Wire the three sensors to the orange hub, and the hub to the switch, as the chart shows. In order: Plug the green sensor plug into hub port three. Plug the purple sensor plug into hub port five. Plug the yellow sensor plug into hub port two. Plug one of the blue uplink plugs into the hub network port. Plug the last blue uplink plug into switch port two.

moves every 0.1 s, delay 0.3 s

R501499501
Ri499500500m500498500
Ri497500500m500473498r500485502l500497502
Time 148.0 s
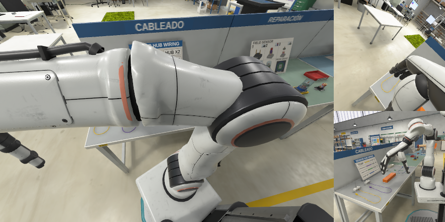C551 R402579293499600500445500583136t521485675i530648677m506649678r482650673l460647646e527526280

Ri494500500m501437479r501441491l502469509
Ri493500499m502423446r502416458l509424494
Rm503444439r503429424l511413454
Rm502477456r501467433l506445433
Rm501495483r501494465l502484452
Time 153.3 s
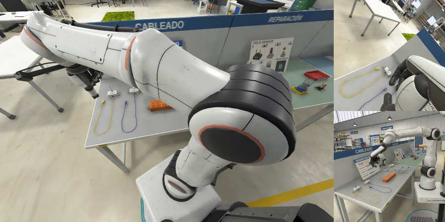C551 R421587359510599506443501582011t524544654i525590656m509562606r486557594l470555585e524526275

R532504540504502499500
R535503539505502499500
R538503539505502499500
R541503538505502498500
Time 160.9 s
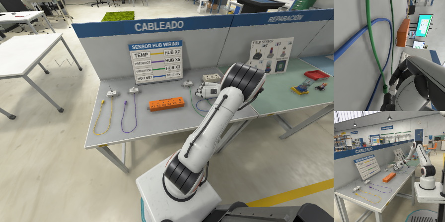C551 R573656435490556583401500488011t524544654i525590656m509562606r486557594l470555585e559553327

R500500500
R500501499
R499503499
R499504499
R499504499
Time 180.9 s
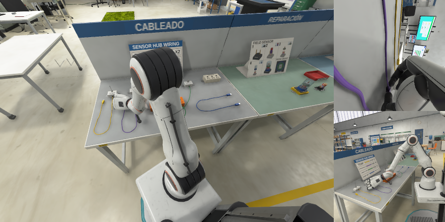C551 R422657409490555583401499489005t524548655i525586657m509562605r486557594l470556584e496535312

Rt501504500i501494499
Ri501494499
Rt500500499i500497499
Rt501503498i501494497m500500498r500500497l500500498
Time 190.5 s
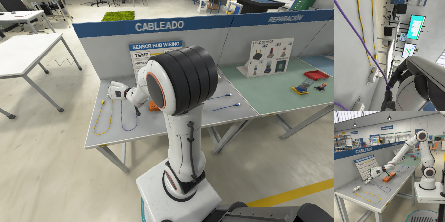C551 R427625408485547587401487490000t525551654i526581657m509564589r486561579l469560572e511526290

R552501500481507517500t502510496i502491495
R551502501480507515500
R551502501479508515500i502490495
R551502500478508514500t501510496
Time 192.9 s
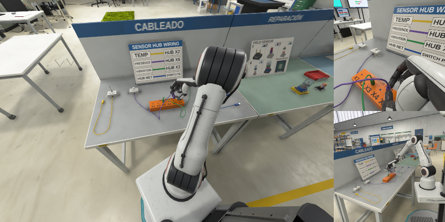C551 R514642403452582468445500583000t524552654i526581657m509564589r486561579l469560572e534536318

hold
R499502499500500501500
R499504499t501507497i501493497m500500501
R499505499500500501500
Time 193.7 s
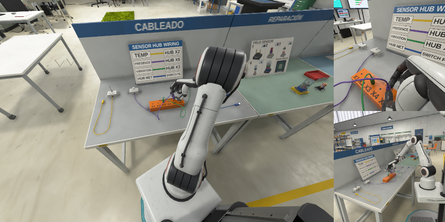C551 R513644403451581468445499583000t524552654i526580657m509564589r486561579l469560572e534537319

R499502499
R499502499
R500502499
R500502499
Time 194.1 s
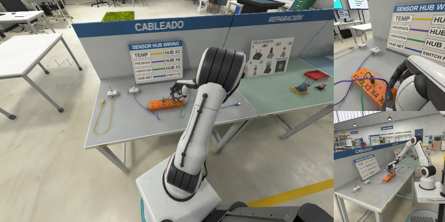C551 R514645403451581468445499583000t524552654i526581657m509564590r486561579l469560572e535538320

R499503499
R499504499t501509496i501491496m500500499
R499505499t502511495i502490495
Rt501512495i502488494
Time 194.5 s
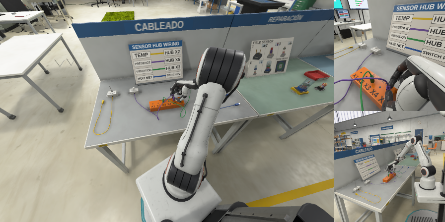C551 R514646404451581468445499583000t524552654i526581657m509564590r486561579l469560572e535538320

Rt502514494i503487493
Rt502515493i503486493
Rt502516492i503485492
hold
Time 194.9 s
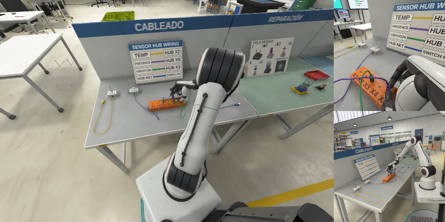C551 R514647404451581469445499583000t525552654i526580656m509564589r486561579l469560572e535538321

Rt501518492i502483491
R499504498t502519491i503482490
R499506498
R499507498t502520490
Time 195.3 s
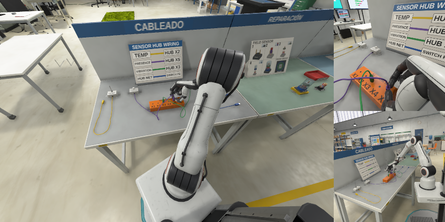C551 R514647404451581469445499583000t525552654i526580656m509564589r486561579l469560572e535538321

R499508497
R498509497
R498507498
hold
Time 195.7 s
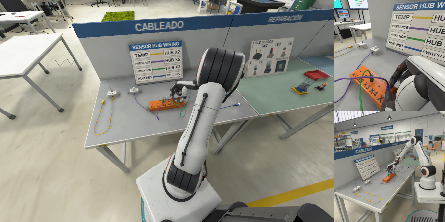C551 R514648404451581469445499583000t525552654i526580656m509564589r486561579l469560572e535539321

hold
R499504498
R499502498
R499500498
R500499498
hold
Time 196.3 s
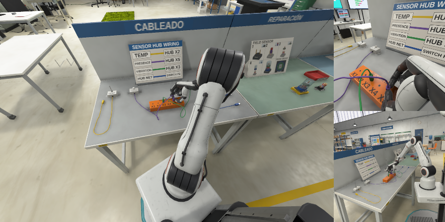C551 R514648404451581469445499583000t525552654i526580656m509564589r486561579l469560572e536539321

Rt502519490i504481489
hold
hold
R499498499
R499497499
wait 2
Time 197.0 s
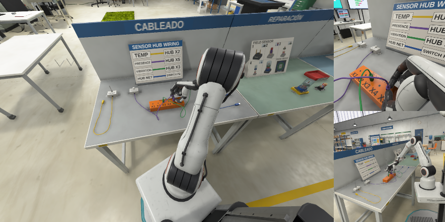C551 R514648404451581468445499583000t525552654i526581657m509564589r486561579l469560572e535539321

R500499499
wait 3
Rt502516492i503483491
Rt501507497i501493497
R500498499t500499500i500501500
hold
R500498499t500498500i500502500
Rt500498500i500502500
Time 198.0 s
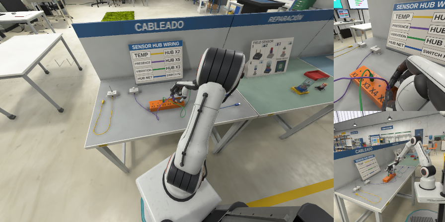C551 R514648404451581468445499583000t524552655i526581657m509564589r486561579l469560572e535538321

Rt500495499i499504499m500500501r500500501l500500501
Rt500492500i499508499m500499507r500499502l500500504
Rt500494500i499506499m500499508r501497509l500497507
Rm499500508r501498506l501497508
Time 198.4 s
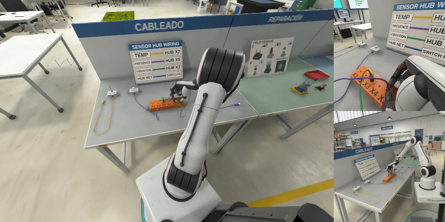C551 R514647404451581468445499583004t524549655i525584657m509564589r486561579l469560572e535538321

Rm499500508r500496506l501498506
Rm500499507r500498505l501500502
Rm500498506l501500502
Ri500499500m500500503r500500503l501499503
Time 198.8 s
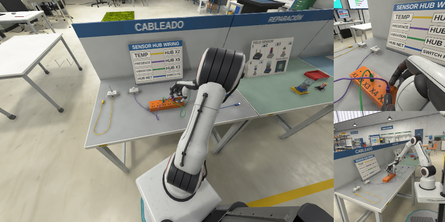C551 R514647404451581468445499583013t524543655i525591656m509563599r487558587l469556581e535538321

R500499499m500500502r499501502
R500498499r499501502
R501497500r500501502
R502494501
R504491502
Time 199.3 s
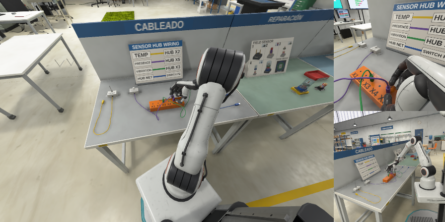C551 R514647403451581468445499583012t524543655i525591656m509562605r486556592l470556584e535538321

R505488502
R506486503
R506486503
R505488502
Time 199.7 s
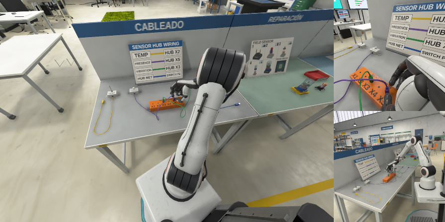C551 R515644404451581468445499583012t524543655i525590656m509561605r486557594l470556585e535538320

R503493501
R501497500
hold
hold
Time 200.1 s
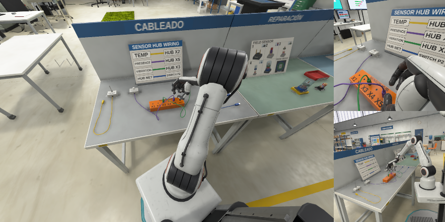C551 R518639406451581469445499583012t524543655i525590656m509561605r486557594l470556585e536538319

R500489499505501500500
R501478499511502500500
R498470497516503500500
R492468496519502500500
R479472495521501500500
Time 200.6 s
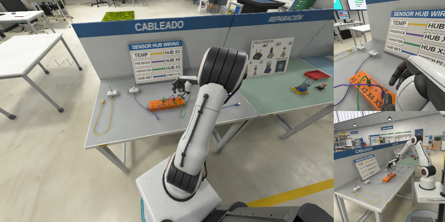C551 R518636406451583473445495584012t524543655i525590656m509561605r486557594l470556585e534535315

R465480496523500500500
R454491496523498499500
R449498496522497498500
R447501496521497497500
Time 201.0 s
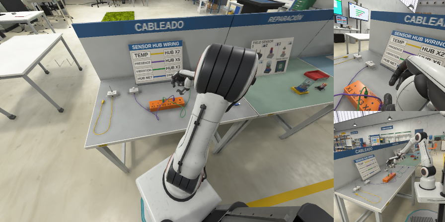C551 R512624407451587500448470580012t524543655i525590656m509561605r486557594l470556585e527528299

R448501497520496496500
R447501497520496495500
R447501497519496494500
R446501497518496493500
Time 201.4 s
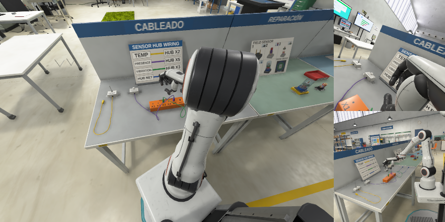C551 R490622407454585527442448563012t524543655i525590656m509561605r486557594l470556585e520526290

R447501498517495492500
R446501498517495491500
R446500498516495491500
R447501498515495490500
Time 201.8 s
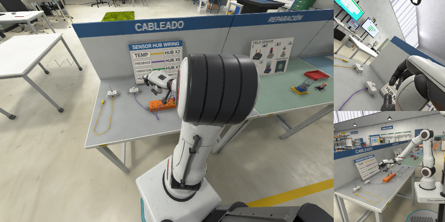C551 R467622407461579547433441544012t524543655i525590656m509561605r486557594l470556585e518526286

R447501498515495489500
R446501498514495489500
R446500499513495489500
R446501499512495489500
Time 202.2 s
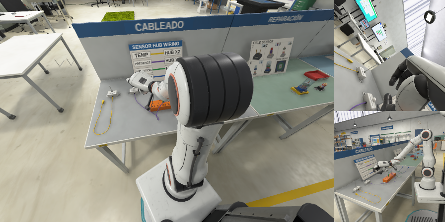C551 R445622408470572563421445526012t524543655i525590656m509561605r486557594l470556585e515526288

R446501499512495489500
R446502499511495488500
R447504499510495487500
R449513499508495487500
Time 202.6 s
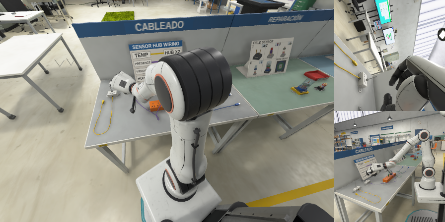C551 R422623408479564574411457511012t524543655i525590656m509561605r486557594l470556585e508527294

R453522499506495487500
R458530500505495487500
R464532499503495487500
R470530499502496489500
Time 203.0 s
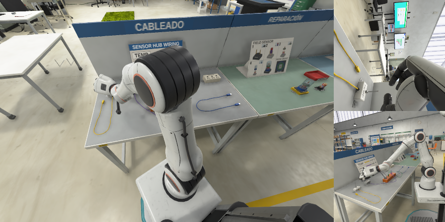C551 R400627409487558581403476501012t524543655i525590656m509561605r486557594l470556585e496531301

R475525499501496492500
R482518499501497495500
R488512499501498497500
R494506499
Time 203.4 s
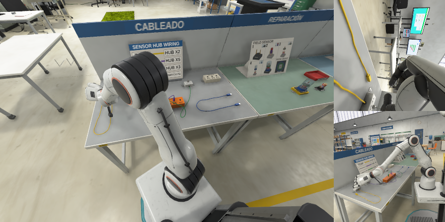C551 R386640409494556582400495496012t524543655i525590656m509561605r486557594l470556585e484538308

R499501500500499500500
R500498500500499500500
hold
hold
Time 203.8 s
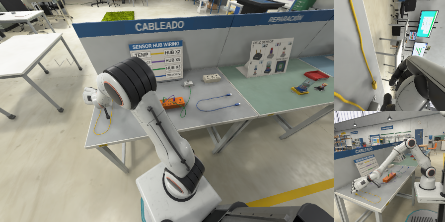C551 R381645409495556583400500494012t524543655i525590656m509561605r486557594l470556585e481540310

hold
hold
R502498500
hold
hold
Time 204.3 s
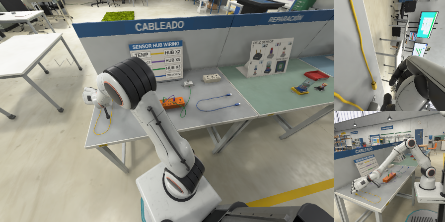C551 R381645409494556583400500493012t524543655i525590656m509561605r486557594l470556585e480540310

R502499500
hold
hold
R500505500
R499511501
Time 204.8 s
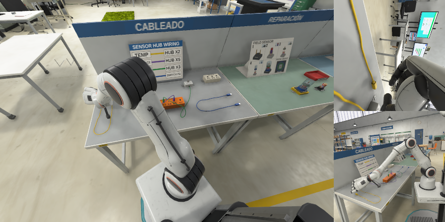C551 R381645409494556583400500493012t524543655i525590656m509561605r486557594l470556585e481540310

R498516501
R499517501
R500516500
R501513500
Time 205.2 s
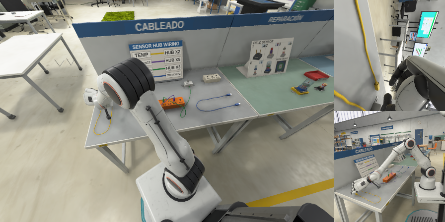C551 R380649409494556583400500493012t524543655i525590656m509561605r486557594l470556585e478542312

R501509500
R501505500
R501501500
hold
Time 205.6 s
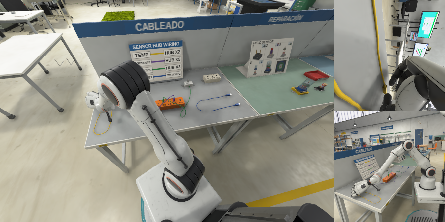C551 R380656410494556583400500493012t524543655i525590656m509561605r486557594l470556585e475545314

hold
R501500499
R501502499
R501504500
R501505500
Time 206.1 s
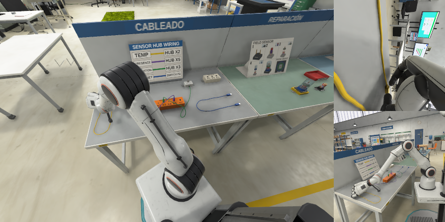C551 R380656410494556583400500493012t524543655i525590656m509561605r486557594l470556585e475545314

R502505500
R502505499
R502506499t502500500
hold
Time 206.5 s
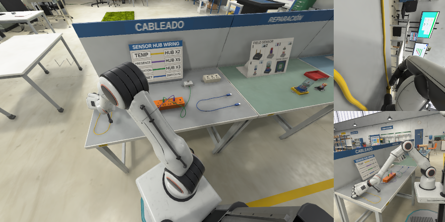C551 R380658410494556583400500493011t523543654i525590656m509561605r486557594l470556585e474546315

Rt502501501
Ri500500501
R502505499t503501501
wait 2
Rt502505500i501495500
hold
Rt501504500
Rt501503500i501495500
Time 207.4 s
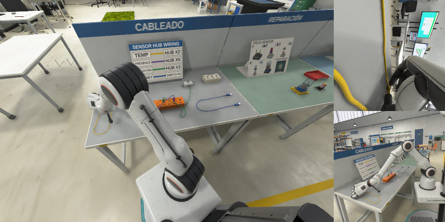C551 R380658410494556583400500493011t523543655i525590656m509561605r486557594l470556585e474546315

Ri501495500
Rt501503500i501495500
Rt501503500i501494500
Rt501503500
